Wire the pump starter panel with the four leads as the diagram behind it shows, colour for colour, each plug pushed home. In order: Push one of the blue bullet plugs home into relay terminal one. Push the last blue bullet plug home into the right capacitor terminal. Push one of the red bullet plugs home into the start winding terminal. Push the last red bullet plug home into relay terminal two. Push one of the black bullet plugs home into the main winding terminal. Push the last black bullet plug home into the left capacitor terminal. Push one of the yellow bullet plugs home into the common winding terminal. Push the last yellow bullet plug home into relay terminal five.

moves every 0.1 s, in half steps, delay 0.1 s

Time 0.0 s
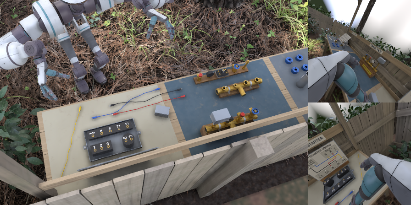C563 R388858451575563480457523413119t521486652i530630654m506630655e257870492 L530839533503548413400506500119t521513652i530370654m506370654e546879665

hold
B501502495
B503508482
B505515463
B508521447
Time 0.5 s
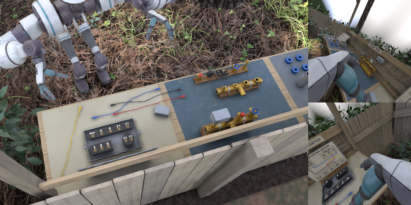C563 R382858451574563476453523415119t521486652i530630654m506630655e254870499 L528839527498548413400506505119t521513652i530370654m506370654e551879658

B510526437
B511528433
B510527434
B509523442
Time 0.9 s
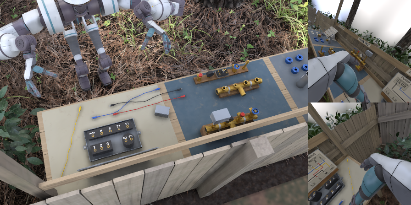C563 R363858455568563463438523425119t521486652i530630654m506630655e245870526 L519840502482548414403506524119t521513652i530370654m506370654e566879627

B507517455
B504510473
hold
hold
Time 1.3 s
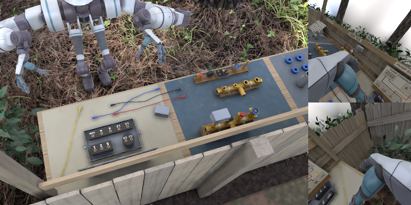C563 R353858458564563457431523431119t521486652i530630654m506630655e242870539 L513840491474549416406506532119t521513652i530370654m506370654e571879611

hold
hold
hold
E501500
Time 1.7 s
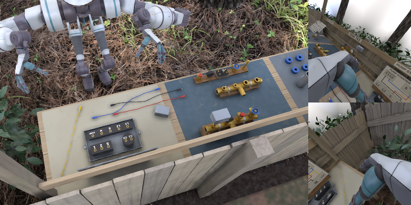C563 R353858458564563457431523431119t521486652i530630654m506630655e241870539 L513839492475548416406506532119t521513652i530370654m506370654e570879612

E514506
E541517
E570528
E586535
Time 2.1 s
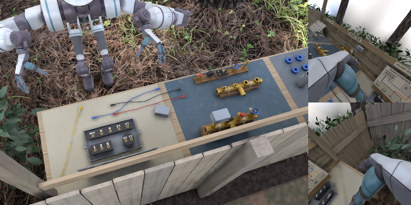C563 R353858459564563457431523431119t521486652i530630654m506630655e242870539 L513839492475548416406506532119t521513652i530370654m506370654e570879611

E579532
E553522
hold
hold
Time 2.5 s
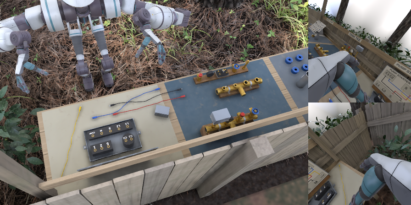C563 R353858459564563457431523431119t521486652i530630654m506630655e242870539 L513839492475548416406506532119t521513652i530370654m506370654e570879611

hold
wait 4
R502500501501500498500
R508502502502498497500
R514504503505498491500
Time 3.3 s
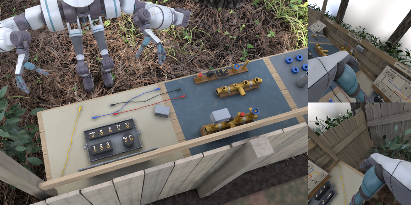C563 R353858459565563457432524431119t521486652i530630654m506630655e242870539 L513839492475548416406506532119t521513652i530370654m506370654e570879611

R522506505507496488500
R530508508510494483500
R537508511513494477500
R542508514516494472500e505508496
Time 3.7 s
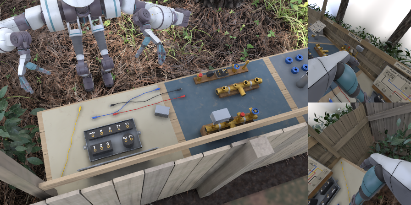C563 R359860460572558463437534431119t521486652i530630654m506630655e242871538 L513839492475548416406506532119t521513652i530370654m506370654e570879611

R549506518519494470500e500506496
R555504521524492465500e505508491
R560502524527492460500e509516489
R564498529531494457500e507514488
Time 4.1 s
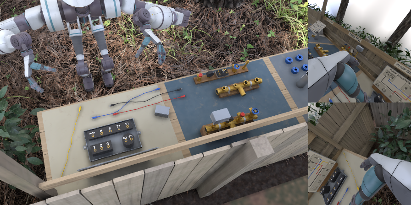C563 R370860465586544474450557435119t521486652i530630654m506630655e243872536 L513839492475548416406506532119t521513652i530370654m506370654e570879611

R567490533535494453500e507516488
R569484536542494450500e508516486
R567478535547494448500e511512483
R566470537552496447500e512510482
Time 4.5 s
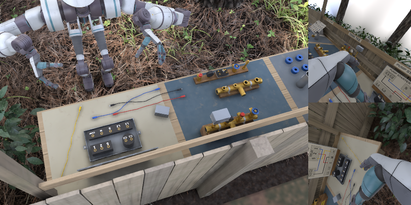C563 R384857472597519486477585453119t521486652i530630654m506630655e245875533 L513839492475548416406506532119t521513652i530370654m506370654e570879611

R563462535558498445500e512512482
R559454533563498444500e512514482
R555448528568498444500e513514480
R548442520574500445500e514512478
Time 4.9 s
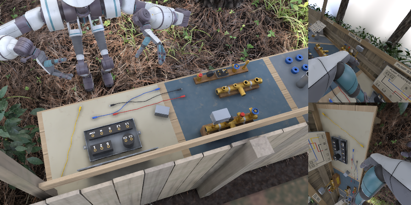C563 R397848479598485487514599493119t521486652i530630654m506630654e247877529 L513839492475548416406506532119t521513652i530370654m506370654e570879611

R543440513580500446500e514510478
R537438504586500447500e514510478
R532438492590498449500e516510475
R527440481593498451500e517510473
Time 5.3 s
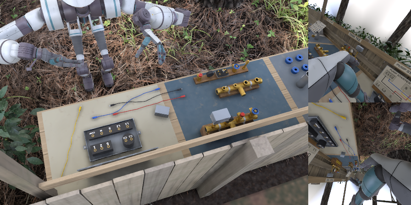C563 R405834481588462470548575545119t521486652i530630654m506630654e250878524 L513839492475548416406506532119t521513652i530370654m506370654e570879611

R524446470596498455500e521508470
R520454461599498459500e521508470
R520462452600498460500e522508469
R520474447601498462500e525506468
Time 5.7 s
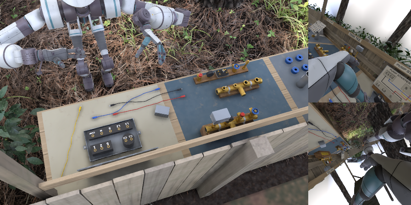C563 R410824473576467444562512578119t521486652i530630654m506630654e254878518 L513839492475548416405506532119t521513652i530370654m506370654e570879611

R523484442599498466500e527504464
R525494438597496469500e528502463
R529504440598496472500
R530516441596498476500
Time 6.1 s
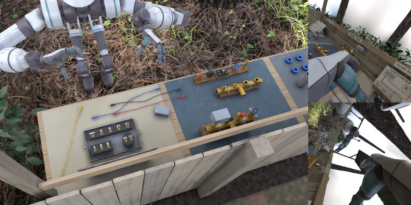C563 R414822461573496432555445563119t521486652i530630654m506630654e260878511 L513839492475548416405506532119t521513652i530370654m506370654e570879611

R533528445594500479500
R535538449592500483500
R536548456590502486500
R537556463588504490500e527482467
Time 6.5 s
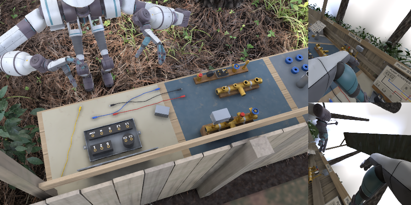C563 R421829450576529441545411513119t521486652i530630654m506630654e266876504 L513839492475548416405506532119t521513652i530370654m506370654e570879611

R536562472584504494500e525478471
R533564477580506496500e525478471
R529566484576508499500e524476474
R527568492572508501500e524476474
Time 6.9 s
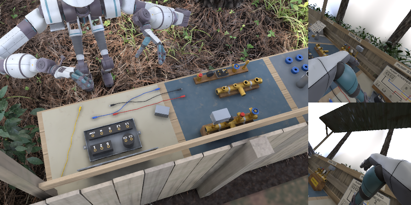C563 R429843445576555465540418459119t521486652i530630654m506630654e271872498 L513840492475548416405506532119t521513652i530370654m506370654e570879611

R523564499566510505500e523474476
R519566504562510507500e522476478
R516558509557510509500e520474481
R511556513551510510500e519474483
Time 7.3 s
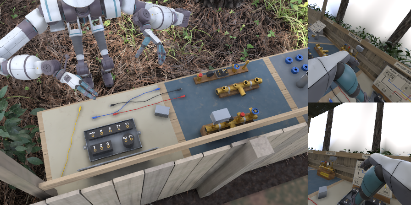C563 R433857446573568490538448424119t521486652i530630654m506630654e275867493 L513839492475548416406506532119t521513652i530370654m506370654e570879611

R507550516545510509500e518476485
R506546515541510509500e514480487
R504538514535510511500e514480487
R501532514531508510500e513480489
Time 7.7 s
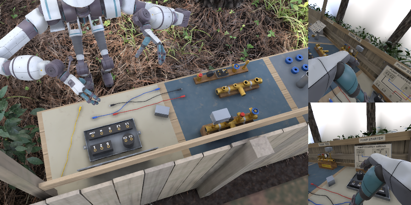C563 R435868450569572508534477409119t521486652i530630654m506630654e278863491 L513839492475548416406506532119t521513652i530370654m506370654e570879612

R501530514526508510500e510486490
R500522512521506507500e508488493
R500518509515504506500e507490495
R499512506511502504500e505494496
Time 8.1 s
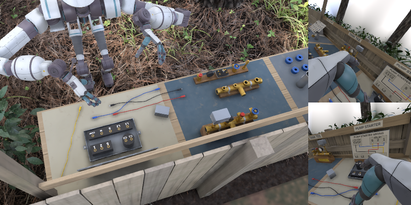C563 R435874453565574518530496405119t521486652i530630654m506630654e280860489 L513839492475548416406506532119t521513652i530370654m506370654e570879612

R500508504e504496497
hold
R500498500
hold
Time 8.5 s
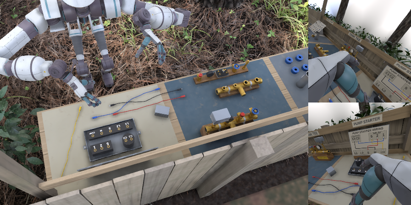C563 R435875453564574520530500404119t521486652i530630654m506630654e280860489 L513839492475548416406506532119t521513652i530370654m506370654e570879611

hold
hold
Li499500500m500508500
Li496500500m500532494
Li493500499m501561471
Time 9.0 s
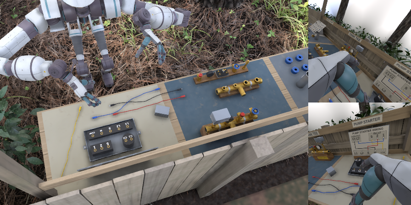C563 R435875453564574520530500404119t521486652i530630654m506630654e280860489 L513839492475548416406506532117t521514652i528371654m506383654e570879611

Li493500499m502563446
Lm502538453
hold
Lm501503491
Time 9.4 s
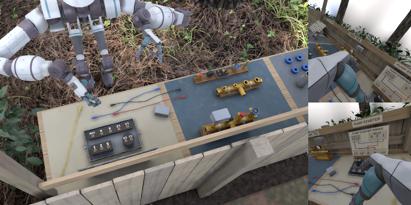C563 R435875454564574520530500404119t521486652i530630654m506630654e280860489 L513839492475548416406506532086t521514652i522371653m508444600e570879611

Lm501501493
hold
hold
Ri499500500m500497500
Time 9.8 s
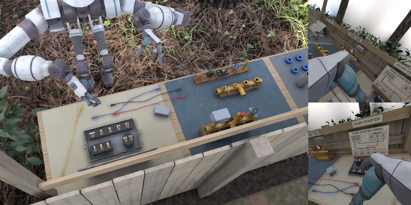C563 R435875454564574520530500404119t521486652i530630654m506630654e280860489 L513839492475548416406506532086t521514652i522371653m509445593e570879611

Ri497500500m500476497
Ri494500500m501443479
Ri493500499m502433451
Rm502454446
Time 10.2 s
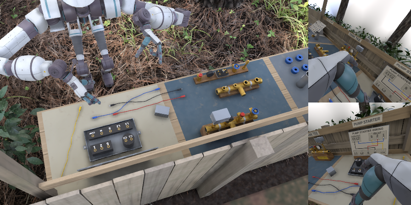C563 R435875454564574520530500404093t521486652i524628653m507572632e280860489 L513839492475548416406506532086t521514652i522371653m509445593e570879611

Rm502482462
hold
Rm500499495
hold
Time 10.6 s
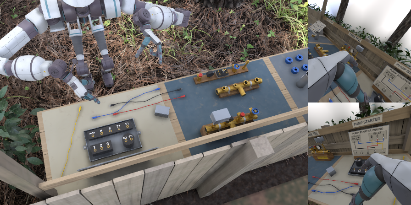C563 R435875454564574520530500404083t521486652i522626654m508554593e280860489 L513839492475548416406506532086t521514652i522371653m509445593e570879611

Rm500500499
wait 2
R525506512t500502501i499498501 L519508486505510498500t500498501i500509502
R555514524t500505501i500494500 L541516468512522495500t500495501i500512502
R587522537t500508501i500491500e572510453 L566526452518534492500t500492501i500514501
R604526544t500510501i500490500e589510447 L580532444519542490500t500489501i500511500
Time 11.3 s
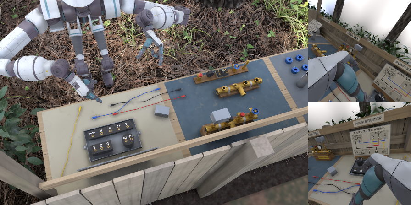C563 R442877457564574520530500405078t522489652i522620655m508554593e288861483 L518842488468554422409506542078t522511652i522381655m509445593e571877619

R610528550499498502500t500512501i500490500e604514446 L586532440519546490500t500488501i500510500
R608530549i500490500e608520450 L584532439519546490500i500510498
R607532546500498500500t500505499i500490497e607522456 L585532438519546490500t500495499i500511493
R607536546t500506499i501490491e608526462 L581532437519542490500t500494499i502510487
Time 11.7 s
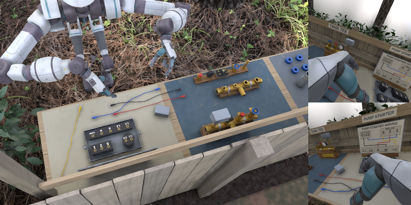C563 R464882467563575520531500405058t522502654i522607654m508554593e310865473 L534849477451567444428504569057t522498654i522396653m509445593e571878617

R606538548500498500500t500508499i502490486e612528468 L565526449516532493500t500491500i503509484
R604540547500498500500t500508498i503491484e612530475 L545518465507520495500t500491497i503509488
R603542548t500510492i502491490e611532482 L523508483502508497500t501490491i502509494
R601548549498498499500t502511484i501491495e610532488 L510502494t502489484i501510499
